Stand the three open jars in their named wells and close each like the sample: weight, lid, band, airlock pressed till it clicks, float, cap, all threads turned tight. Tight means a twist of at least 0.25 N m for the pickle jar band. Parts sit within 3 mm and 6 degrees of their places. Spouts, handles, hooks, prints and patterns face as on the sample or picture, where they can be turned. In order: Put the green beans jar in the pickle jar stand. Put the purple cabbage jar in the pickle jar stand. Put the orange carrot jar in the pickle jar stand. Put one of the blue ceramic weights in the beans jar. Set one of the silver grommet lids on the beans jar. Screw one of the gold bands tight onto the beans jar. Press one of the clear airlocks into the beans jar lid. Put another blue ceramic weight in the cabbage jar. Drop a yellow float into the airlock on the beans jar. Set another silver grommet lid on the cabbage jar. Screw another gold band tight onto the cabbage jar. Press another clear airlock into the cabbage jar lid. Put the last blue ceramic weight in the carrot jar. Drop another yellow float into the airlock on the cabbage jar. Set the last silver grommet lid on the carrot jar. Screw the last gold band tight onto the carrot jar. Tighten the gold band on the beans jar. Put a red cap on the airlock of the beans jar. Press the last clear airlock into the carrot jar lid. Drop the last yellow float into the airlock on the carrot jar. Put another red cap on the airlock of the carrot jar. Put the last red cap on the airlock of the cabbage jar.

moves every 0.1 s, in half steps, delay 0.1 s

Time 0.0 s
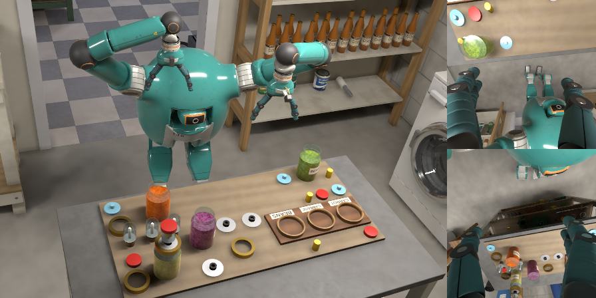C539 R479739624500600500598500520126t500425646i512574647m488574647e412710614 L571747603500600500402500479126t500575645i512426647m488426647e612715660

hold
R501494502e505504490 L501494502e504504493
R499480504e516504475 L499478502e508508483
R499464504498500501500e522496469 L501460502498500499500e508500479
R499450502498500499500e524484474 L501446502e503488480
R499444504e521474486 L499442504498500501500e497472488
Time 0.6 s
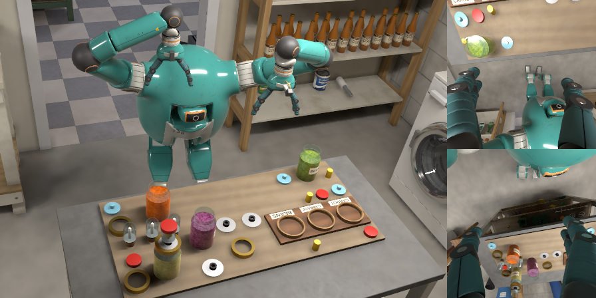C539 R479733625500600498598500520126t500425646i512574647m488574647e415709610 L571740603501600498402500479126t500575645i512426647m488426647e613716657

R499448504e512466499 L497448505e494460500
R501454502498500501500e503458510 L499452502e492454509
R500458500e496458516 L501458502499500498500e492456509
R500464500e494460516 L500464500e492462509
R501466498e494464516 L501468498e492464507
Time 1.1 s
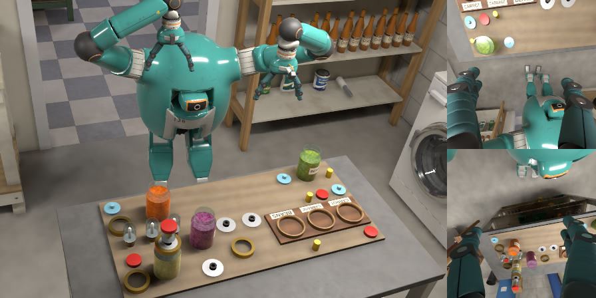C539 R479720626500600497598500520126t500425646i512574647m488574647e417700610 L571726605501600498402501479126t500575645i512426647m488426647e611705657

R502474493502500501500e491466519 L500478494502500501500e489468505
R503492489504500501500e489480514 L502496491e492482502
R501506489 L502512491504500501500e497500497
L502508493
R500500500500500500500
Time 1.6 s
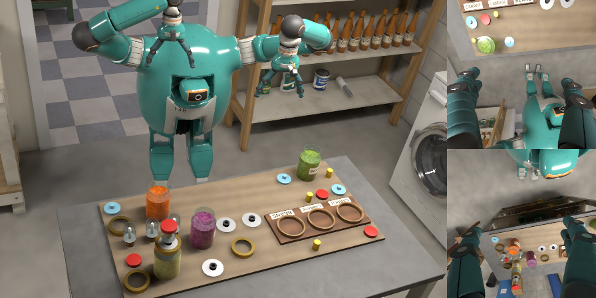C539 R479716624500600500598500520126t500425646i512574647m488574647e415693614 L571724603500600500402500479126t500575645i512426647m488426647e609699658

hold
Lt500499500i500501500m500501500
L505502503498490501500t500491500i500509500m500509500e503490512
L513514502500476500500t500488500i500512500m500512500e509486524
L526528503500458500500t500489500i500511500m500511500e516486533
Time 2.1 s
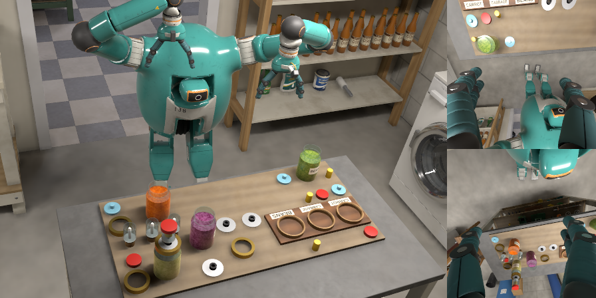C539 R479717624500600500598500520126t500425646i512574647m488574647e415693614 L572725603500600500403500474121t500570646i512432647m488432647e609699659

L538540502500442500500t500492500i500511500m500511500e525498535
L549554503500432500500t500493500i500511500m500511500e530512533
Re504508493 L559568504500430500500t500494500i500511500m500511500
L566572504498432499500t500494500i500504500m500504500
L568574503499432498500t500494500i500504500m500504500
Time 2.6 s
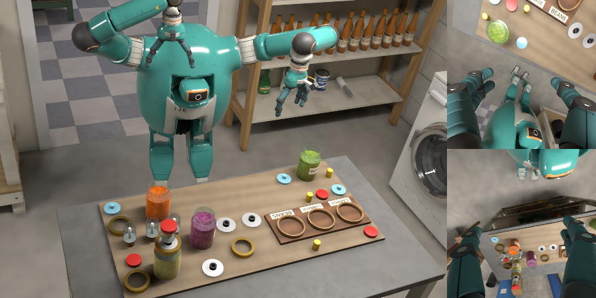C539 R479717624500600500598500520126t500425646i512574647m488574647e415694614 L585739604500600500432500426091t500557646i512449647m488449647e616700667

L564568504500432500500t500499500i500504500m500504500
L564574504500432500500t500482500i500518499m500518499e525522530
L564576504499430498500t500497500i500501500m500501500e520522527
L563576503500430500500t500487499i500507500m500507500e520524525
L557574502500432500500t500506499i500492500m500492500e518526518
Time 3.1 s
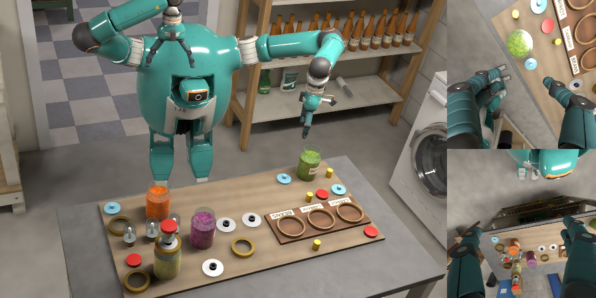C539 R479717624500600500598500520126t500425646i512574647m488574647e416694613 L604761605501600501496501400071t500545646i512457647m488457647e624709676

L546560501498432499500
L532546501498440499500
L520534503500452500500
L511520501500470500500t500501500
L504508499500488500500
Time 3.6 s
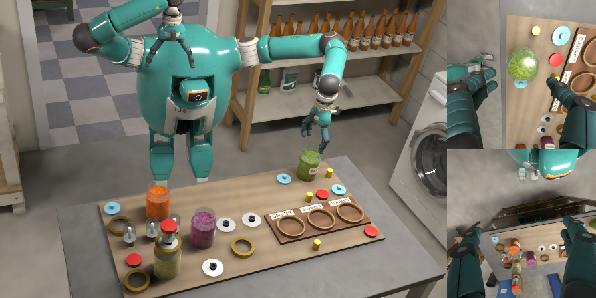C539 R479716624500600500598500520126t500425646i512574647m488574647e416694613 L612773605501600500543500410081t500550645i512452647m488452647e626713679

hold
L498500501500500500500
L500498500
Lt500498500i500501500m500501500
L501510498t500494500i500505500m500505500
L503526497
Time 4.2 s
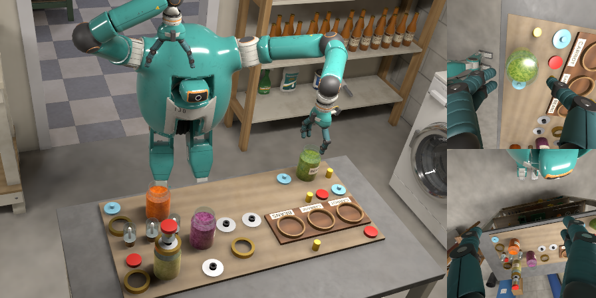C539 R479716624500600500598500520126t500425646i512574647m488574647e416694613 L612774605501600500544500410078t500548646i512453647m488453647e626713679

L503538497i500505500m500505500
L501538498i500505500m500505500
L500532500t500499500i500505500m500505500
L500520500t500496500i500505500m500505500
Lt500495500i500505500m500505500
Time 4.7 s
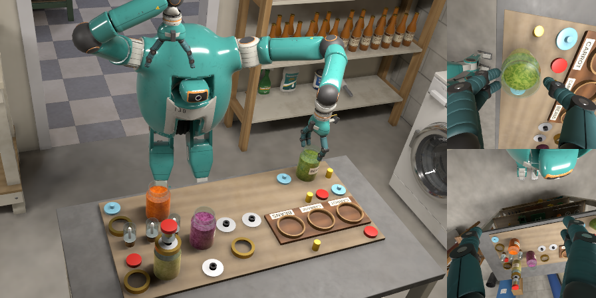C539 R479716624500600500598500520126t500425646i512574647m488574647e416694613 L612782605500600500544500410066t500544646i512460647m488460647e627716678

L500502500t500495500i500501500m500501500
Lt500495500m500499500
Lt500495500
Lt500499500
Lt500488498i500511499m500512499
Lt500476493i500521496m500522496
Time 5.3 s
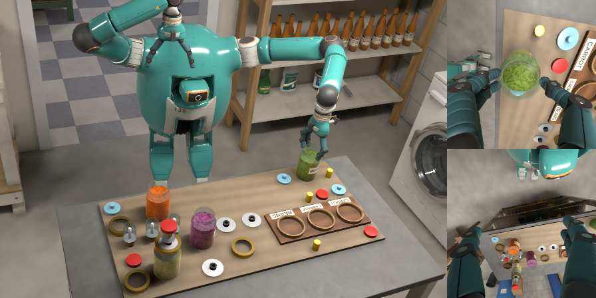C539 R479716624500600500598500520126t500425646i512574647m488574647e416694613 L612783605500600500544500410061t500538646i512460647m488459647e627716678

L502500499t500468490i500528494m500529494
Lt500469490m500527494
L502494499t500468489i500528493m500529493
L501486502
L500478500498508501500t500467489
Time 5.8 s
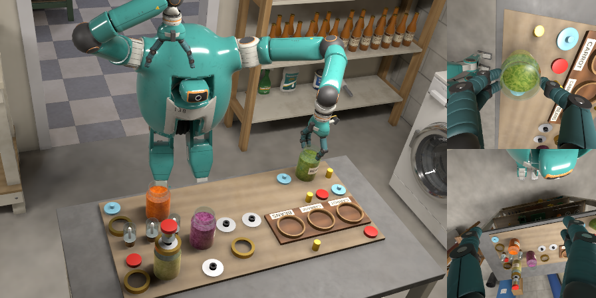C539 R480716624500600500598500520126t500425646i512574647m488574647e416694613 L612782605501600501544500410057t500536645i512462646m488462646e627716678

L500474500498518501500
L500474500500532500500
L502472501500544500500
L504472501500550500500
L505476503500550500500
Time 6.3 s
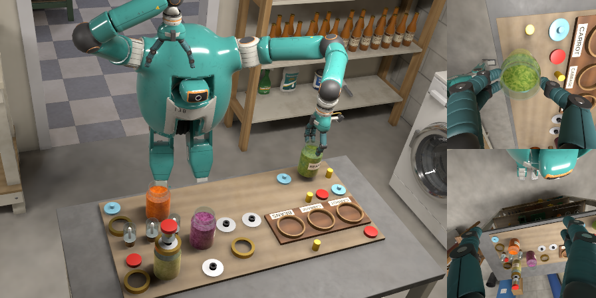C539 R480716624500600500598500520126t500425646i512574647m488574647e416694613 L613777605500600500519500402057t500536645i512462646m488462646e627715679

L507478502500550500500e499492502
L509480502501550502500e499492502
L511480503500550500500e498496507
L512482505500552500500e501498504
L514480504500552500500
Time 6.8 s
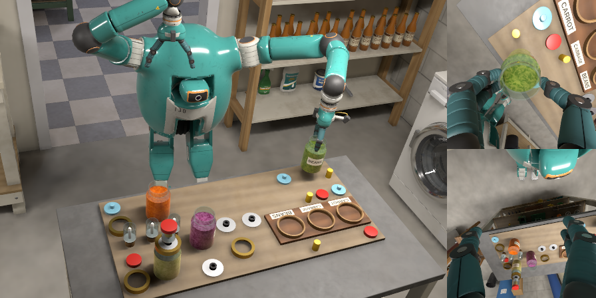C539 R479716624500600500598500520126t500425646i512574647m488574647e416694613 L616772605500600500473500404057t500536645i512462646m488462646e627714679

L514486504502550499500
L516486504500550500500
L516486504500552500500
L516486506500552500500
L516488506500550500500
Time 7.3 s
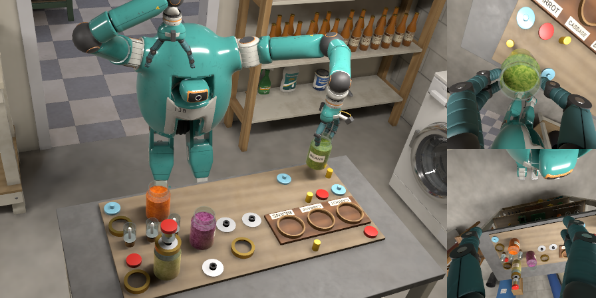C539 R480716624500600500598500520126t500425646i512574647m488574647e416694613 L620769606500600501431500427057t500536645i512462646m488462646e627714681

L518490505500550500500
L518490505500552500500
L518492505500552500500
L518492505500550500500
L518492505500550500500e502496506
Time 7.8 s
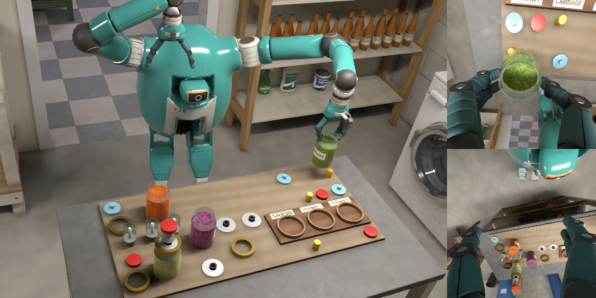C539 R480716624500600500598500520126t500425646i512574647m488574647e416694613 L625767608500600501406500467057t500536645i512462646m488462646e628715682

L518494505500550500500e500496508
L518494505498552501500e502498506
L518496505500552500500e502502506
L518496505500552500500e501502504
L518496505500550500500e501502504
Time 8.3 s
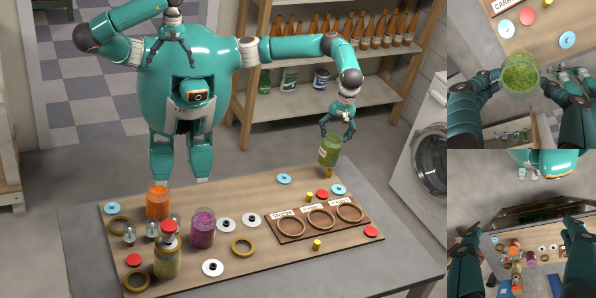C539 R480716624500600500598500520126t500425646i512574647m488574647e416694613 L630767609500600501402500518057t500536645i512462646m488462646e628715684

L519498507500550500500e502502506
L519498507500552500500e502502506
L520498505500552500500e501502504
L520500505500550500500e501502504
L518502505500550500500
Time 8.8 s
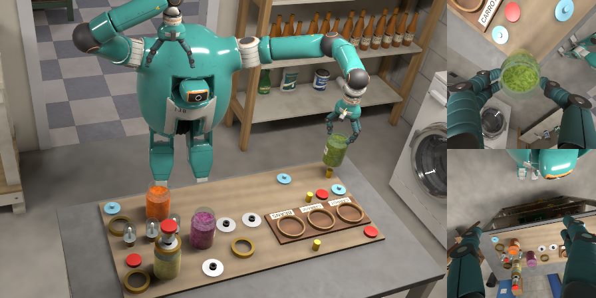C539 R480716624500600500598500520126t500425646i512574647m488574647e416694613 L635767610500600501418499557057t500536645i512462646m488462646e629716684

L516502506499550498500
L514506504498546499500
L511510503498536501500
L507508502500522500500
L502500501500510500500
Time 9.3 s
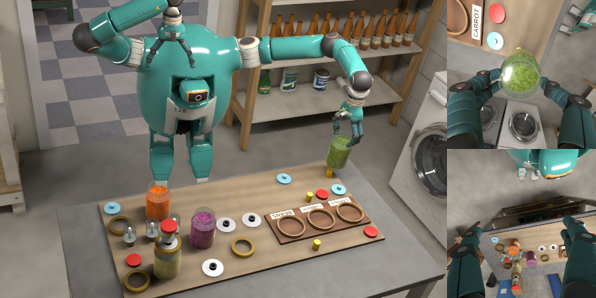C539 R480716624500600500598500520126t500425646i512574647m488574647e416694613 L639770612500600500447500585057t500536645i512462646m488462646e629717686

hold
hold
hold
hold
B501499498
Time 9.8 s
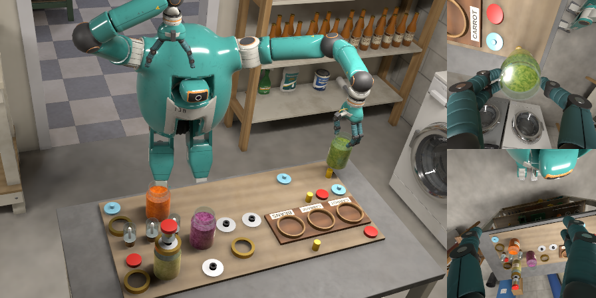C539 R480716624500600500598500520126t500425646i512574647m488574647e416694613 L639770612500600500448500586057t500536645i512462646m488462646e630717686

B509495489
B521489473
B534481455
B544475442
R493502490 B549471435
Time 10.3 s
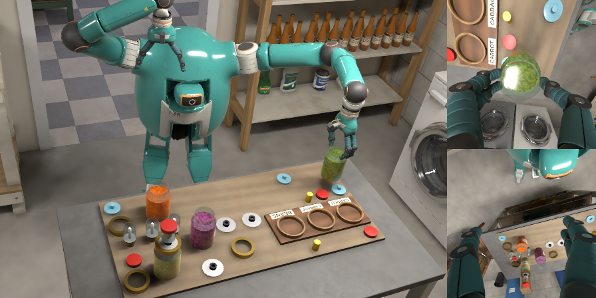C539 R466716612499600499600501508126t500425646i512574647m488574647e401694609 L624770581500600500459500591057t500536645i512462646m488462646e622717656

B549471436
B544474442
B534480454
L504496505500500500500 B521488470
B508495488
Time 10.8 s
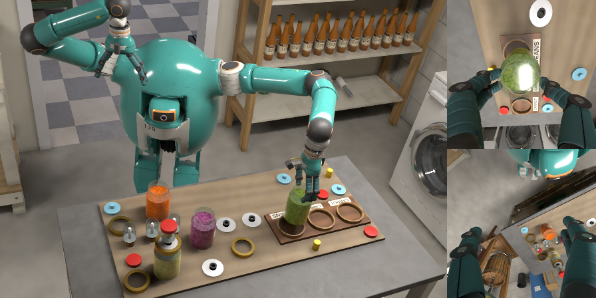C539 R440717595500600500599500489126t500425646i512574647m488574647e377694606 L588770534500600501477499597057t500536645i512462646m488462646e603717609

hold
hold
hold
L495498497
hold
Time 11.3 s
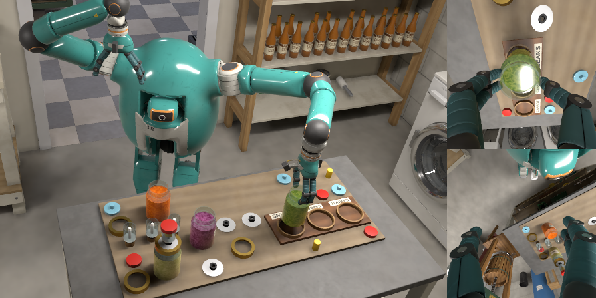C539 R441716597500600500599500489126t500425646i512574647m488574647e377694606 L589770536500600500477500597057t500536645i512462646m488462646e603717609

hold
hold
hold
hold
L501510498501498502500
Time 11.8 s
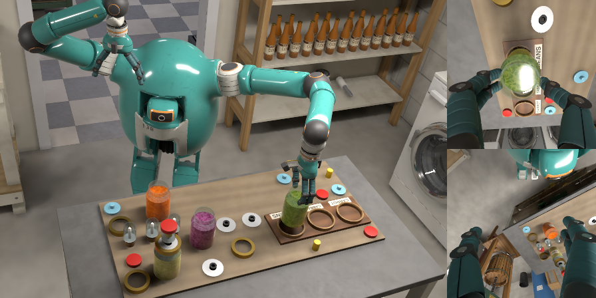C539 R441716596500600500599500489126t500425646i512574647m488574647e377694606 L589770535500600500477500597057t500536645i512462646m488462646e602717609

L505524496499496502500
L504528499
L502522499
L500520500
L498520501
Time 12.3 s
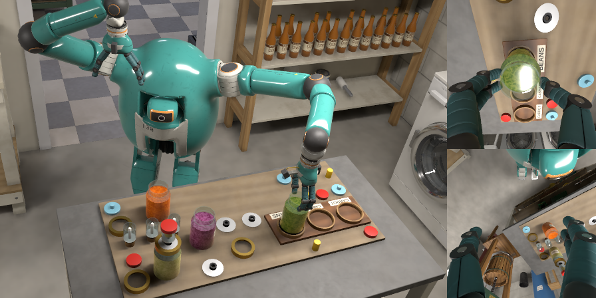C539 R441716596500600500599500489126t500425646i512574647m488574647e377694606 L590777535499600500476500597057t500536645i512462646m488462646e603719609

L498514501
L500506500
hold
hold
hold
Lt500483496i500514498m500514498
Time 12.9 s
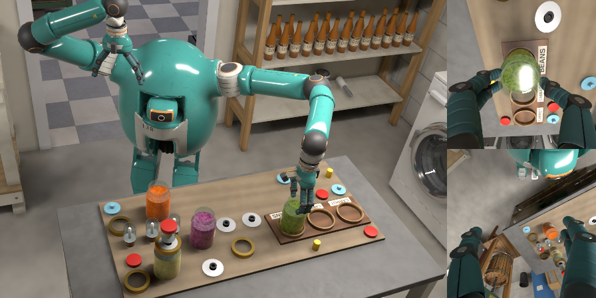C539 R441716597500600500599500489126t500425646i512574647m488574647e377694606 L589780535499600500476500597057t500536645i512462646m488462646e603720609

Lt500499500i500500501m500500501
L502492501t500501500i500499500m500499500
L500482500t500502500i500497500m500497500
L493468498t500503500i500497500m500497500
L482460497t500508500i500493500m500492500
L455466490500498500500t500512500i500492500m500492500
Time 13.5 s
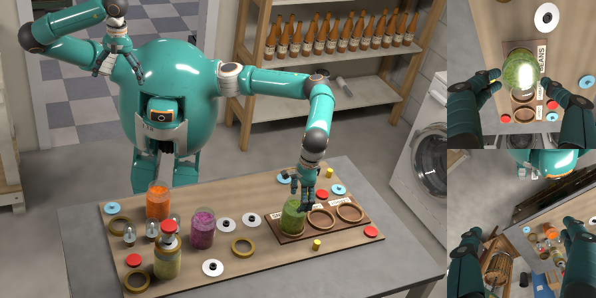C539 R441716597500600500599500489126t500425646i512574647m488574647e377694606 L589775535499600500476500597065t500540645i512459647m488458647e603719608

L430478481t500509500
L412488478
L406492477t500501500e466490454
L403496476
L403500476500498500500
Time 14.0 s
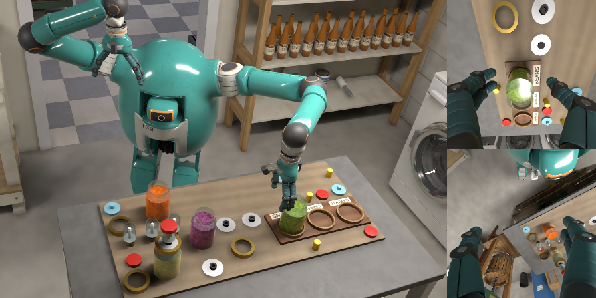C539 R441716596500600500599500489126t500425646i512574647m488574647e377694606 L568770530499600500475500597081t500550645i512452647m488451647e595717598

L403504476
L403504476
L405506475500500500500
L403508476
L403510476e439500455
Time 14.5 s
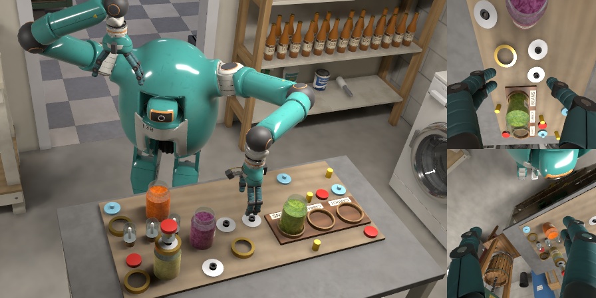C539 R441716597500600500599500489126t500425646i512574647m488574647e377694606 L542772523500600500474500597082t500550645i512452647m488451647e581718585

L406512477e436498458
L419512480500498500500
L435512483
L453510489
L469506492
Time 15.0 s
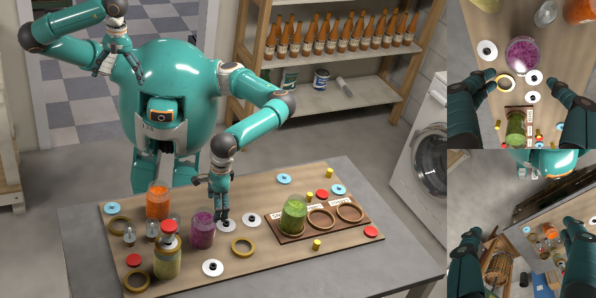C539 R441716597500600500599500489126t500425646i512574647m488574647e377694606 L522775518500600500473500596082t500550645i512452647m488451647e569718577

L484504494
hold
L500500500
hold
hold
hold
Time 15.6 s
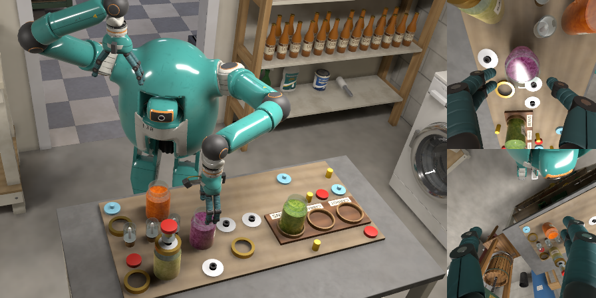C539 R441716597500600500599500489126t500425646i512574647m488574647e377694606 L518776517500600500473500596082t500550645i512452647m488451647e565719575

L492514502499500498500t500494500i500505500m500505500
L489526505
L491532505i500505500
L498528501i500505500m500505500
L500522500t500499500i500505500m500505500
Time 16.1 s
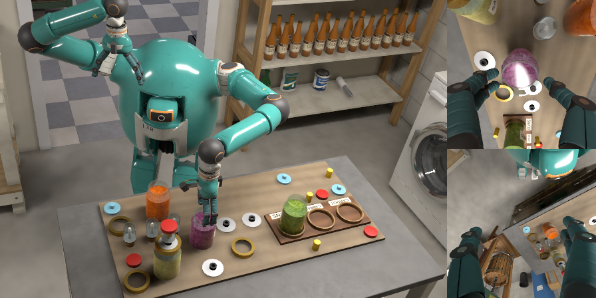C539 R441716597500600500599500489126t500425646i512574647m488574647e377694606 L516781518500600500473500596072t500545645i512456647m488456647e565721574

L500512500t500497500i500505500m500505500
L500504500t500495500i500505500m500505500
L500502500t500495500i500500499m500501500
Lt500495500i500499500m500499500
Lt500495500
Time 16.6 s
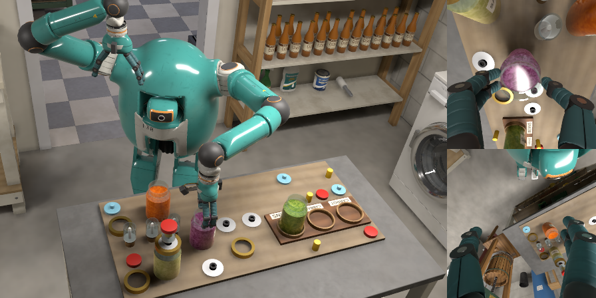C539 R441716597500600500599500489126t500425646i512574647m488574647e377694606 L516783517500600500473500596063t500540645i512460646m488460647e565722574

Lt500495500
Lt500499500i500501500m500501500
Lt500488498i500511499m500511499
Lt500476494i500520497m500521497
Lt500467489i500526495m500527495
Lm500525495
L499500496t500465488i500526494m500526494
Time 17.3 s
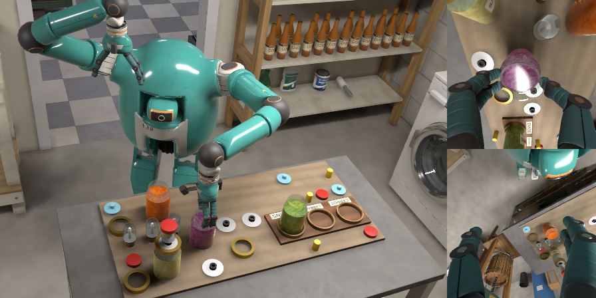C539 R441716597500600500599500489126t500425646i512574647m488574647e377694606 L516783518500600500473500596057t500536645i512461646m488462647e565722574

hold
hold
hold
L499492498
L499482502501498502500
L497474520501490502500
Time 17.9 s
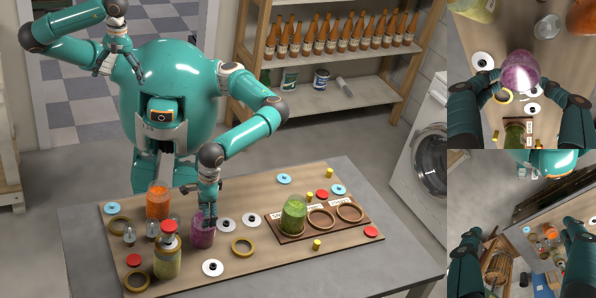C539 R441716597500600500599500489126t500425646i512574647m488574647e377694606 L516783517500600500473500596057t500536645i512461646m488462647e565722574

L498466542498482501500
L506464565499472498500
L518458578500464500500
L538458583500462500500e565466552
L557462581500462500500e572468562
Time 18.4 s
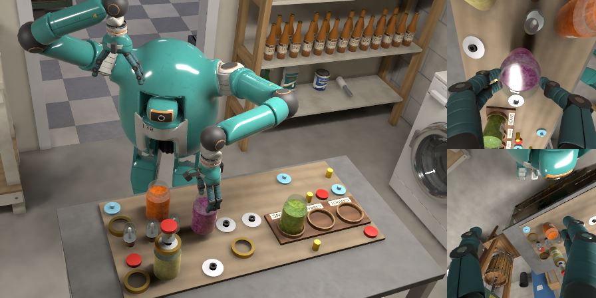C539 R441716597500600500599500489126t500425646i512574647m488574647e377694606 L518775530500600500455500589057t500536645i512461646m488462647e574717580

L572470577502460499500e574478568
L581476570502460501500e573492571
L588474558500460500500e573494581
L594480552502460499500e563500580
L599484546502462499500e557502583
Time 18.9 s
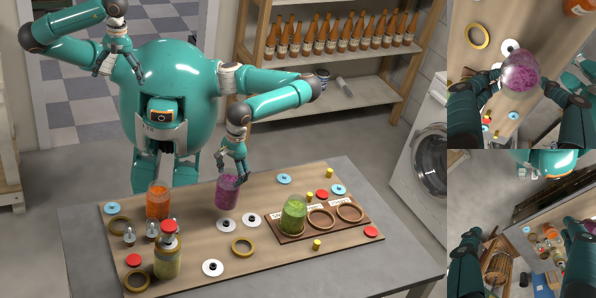C539 R441716597500600500599500489126t500425646i512574647m488574647e377694606 L539767550500600499423500564057t500536645i512461646m488462647e597712603

L599488540500462500500
L601490533500460500500
L604490528502460499500
L606494521502462499500
L607496517500462500500
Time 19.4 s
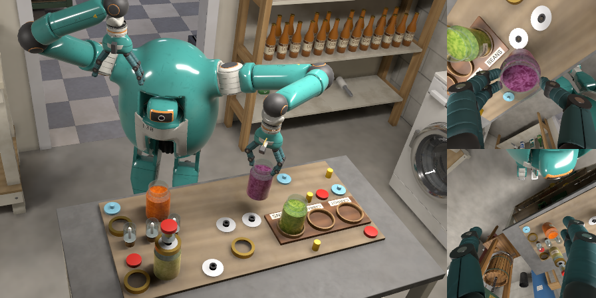C539 R441716597500600500599500489126t500425646i512574647m488574647e377694606 L567765560499600500405500532057t500536645i512461646m488462647e608715624

L607498509499460498500
L606500500499460498500
L605504490500462500500
L603508481500462500500
L597514468500462500500
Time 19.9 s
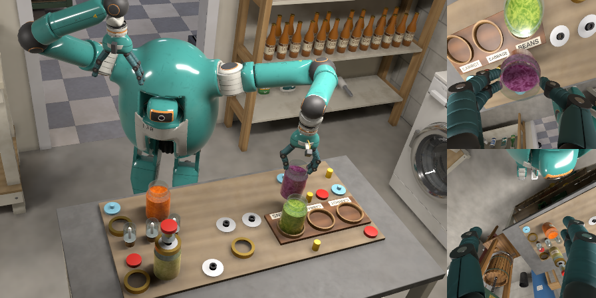C539 R441716597500600500599500489126t500425646i512574647m488574647e377694606 L593766560499600499400499500057t500536645i512461646m488462647e611716633

L589516454499460498500
L567516445499460498500
L546516445499462498500
L526512455499470498500
L513508467499478498500e487498468
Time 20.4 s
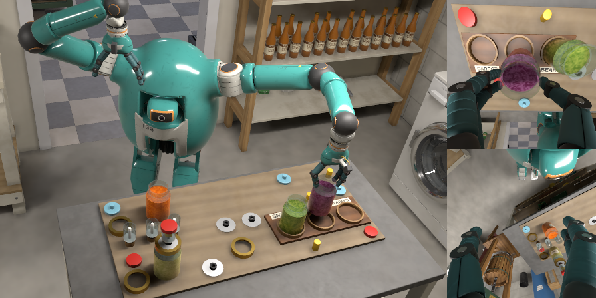C539 R441716596500600500599500489126t500425646i512574647m488574647e377694606 L615772547500600500408500461057t500536645i512461646m488462647e608718621

L504502484500486500500
L498496494
hold
hold
hold
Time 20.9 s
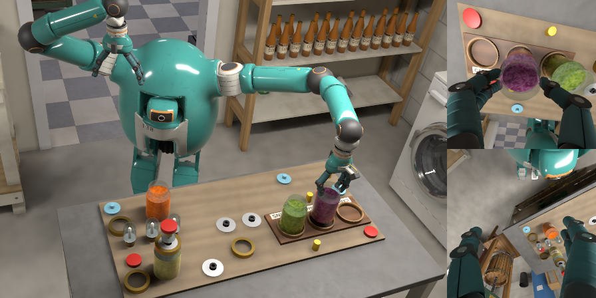C539 R441716597500600500599500489126t500425646i512574647m488574647e377694606 L616773544500600500411500454057t500536645i512461646m488462647e607717619

L501502502499500498500
L501508504499500496500
L501514504
L499516502
L498520501
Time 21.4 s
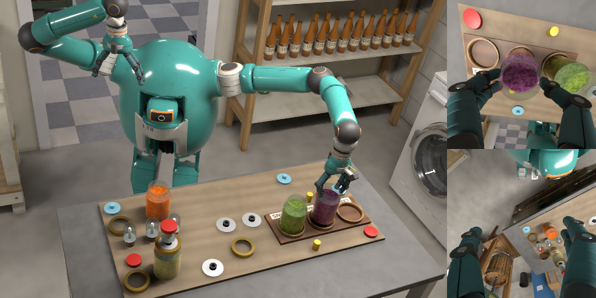C539 R441716597500600500599500489126t500425646i512574647m488574647e377694606 L616776545501600499411501454057t500536645i512461646m488462647e608718620

L498520501
L500514500
L500506500
hold
hold
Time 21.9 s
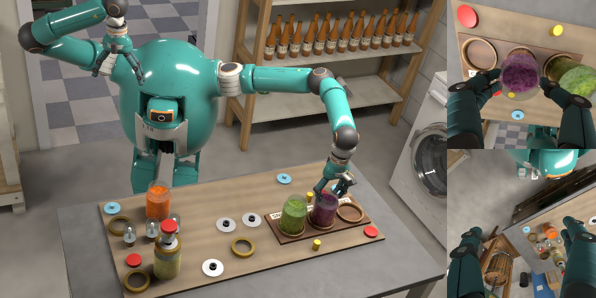C539 R441716597500600500599500489126t500425646i512574647m488574647e377694606 L616780545501600499411501454057t500536645i512461646m488462647e608719620

hold
L501500502t500474492i500520496m500520496
L501498502t500491498i500507499m500507499
L501490502t500501500i500499500m500499500
L498480501t500502500i500498500m500498500
L494462500t500503500i500497500m500497500
L485450500t500503500i500496500m500496500
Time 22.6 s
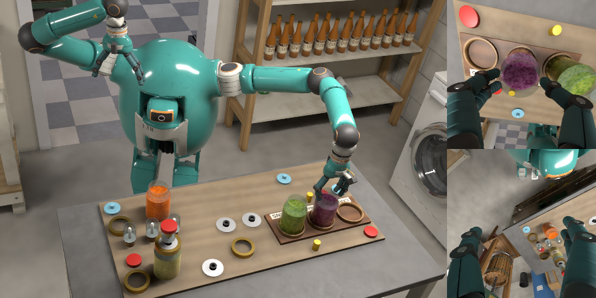C539 R441716597500600500599500489126t500425646i512574647m488574647e377694606 L616776545501600499411501454063t500538645i512458647m488459647e608718620

L458450500500502500500t500512500i500490500m500490500
L429456500i500493500m500493500
L408468500t500508500i500496500
L399476498
L393484498
